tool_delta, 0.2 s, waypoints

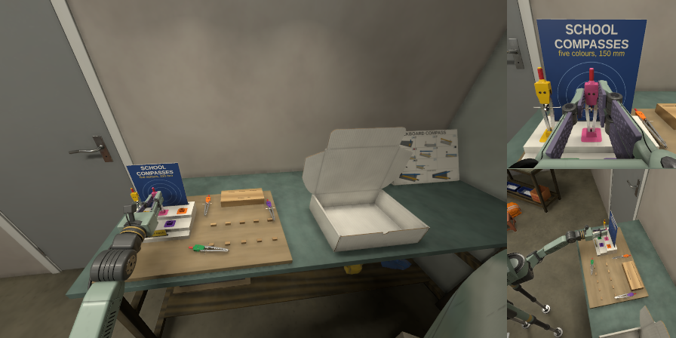R -364 410 480, -11 0 99, 99 0 11, 19. Base. Camera 568, 0 51 86, 100 0 0

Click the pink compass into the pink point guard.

R499500500500500500510 B500500500
